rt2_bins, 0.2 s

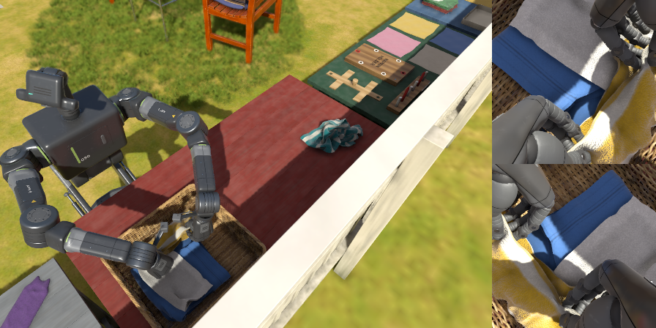R 577 -74 851, -69 0 -72, 68 35 -65, 4, tips 17 35 125, 22 53 126, 4 54 125, -13 48 122, -28 50 110. L 571 78 839, -69 0 -72, -68 33 65, 6, tips 19 -32 126, 23 -55 125, 4 -52 125, -13 -48 122, -28 -49 109. Base. Camera 1099 -190 1951, -42 45 -79, 72 70 2

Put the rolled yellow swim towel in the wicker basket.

0 132 128 134 128 118 128 208 125 90 141 129 156 135 127 146 131 127 151 130 127 148 129 133 128 134 128 118 128 207 124 166 141 129 102 134 128 107 131 127 108 128 127 111 130 128 128 128
